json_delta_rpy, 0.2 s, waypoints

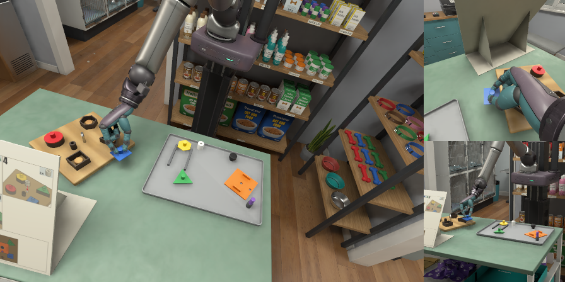R 665 -67 86, 36 45 -82, 78 -63 -1, 3, tips 15 35 124, 16 59 125, 7 46 63, -10 42 56, -22 42 51. Base. Camera 997 253 633, -69 -11 -72, -36 91 21

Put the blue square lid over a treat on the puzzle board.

{"arm": {"position": {"x": 34.3, "y": -54.4, "z": 3.2}, "rotation": {"roll": 0.0, "pitch": 0.1, "yaw": 3.0}, "grip": 0.00, "thumb": {"thumb_x": 1.0, "thumb_y": 10.8, "thumb_z": -3.0}, "index": {"index_x": 1.5, "index_y": -10.8, "index_z": -3.4}, "middle": {"middle_x": 0.0, "middle_y": -0.8, "middle_z": 0.8}, "ring": {"ring_x": -0.5, "ring_y": -0.5, "ring_z": 0.7}, "little": {"little_x": 0.4, "little_y": 0.0, "little_z": -0.1}}, "base": {"forward": 0.0, "left": 0.1, "turn_left": 0.0}}
